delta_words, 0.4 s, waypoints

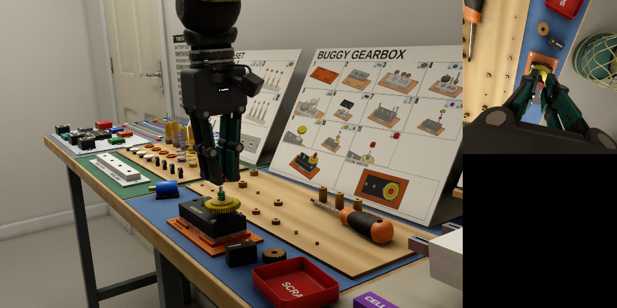R -29 182 663, -1 100 1, -87 0 -50, 16. Camera 291, -1 24 97, 100 6 0

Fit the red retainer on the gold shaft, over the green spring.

R down 9 near 1 close 6
